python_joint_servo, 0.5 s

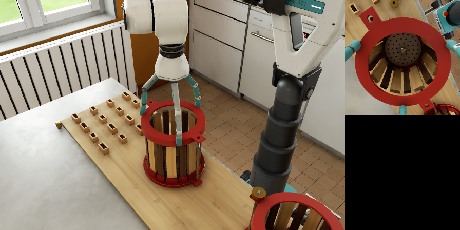R joints 117 31 -118 97 -69 74 117, 498 -65 1092, 1 0 -100, -51 86 0, 170, tips 0 -91 200, 80 47 200, -78 46 200. Torso joints 438. Base. Camera 906 454 1635, -48 -61 -62, -78 63 -2
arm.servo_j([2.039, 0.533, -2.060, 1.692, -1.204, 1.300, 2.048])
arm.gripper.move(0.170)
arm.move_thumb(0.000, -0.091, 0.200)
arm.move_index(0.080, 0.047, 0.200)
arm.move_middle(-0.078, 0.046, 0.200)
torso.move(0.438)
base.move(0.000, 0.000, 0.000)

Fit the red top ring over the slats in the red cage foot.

arm.servo_j([2.022, 0.532, -2.068, 1.698, -1.222, 1.280, 2.057])
arm.gripper.move(0.156)
arm.move_thumb(0.000, -0.056, 0.205)
arm.move_index(0.036, 0.018, 0.206)
arm.move_middle(-0.034, 0.018, 0.205)
